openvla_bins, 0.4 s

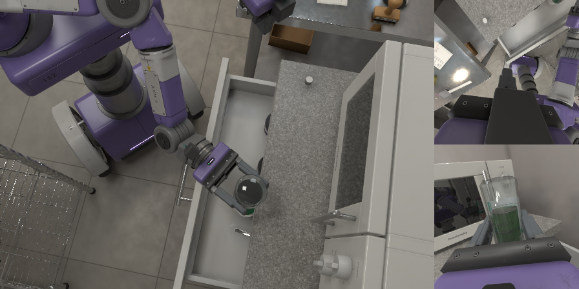R 72 105 802, 75 58 -33, -65 75 -15, 60. L 91 -231 754, 0 26 97, -83 54 -14, 0. Camera 1040, 0 -26 -97

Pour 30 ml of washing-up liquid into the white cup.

127 131 131 133 132 127 136 128 128 128 128 128 128 0
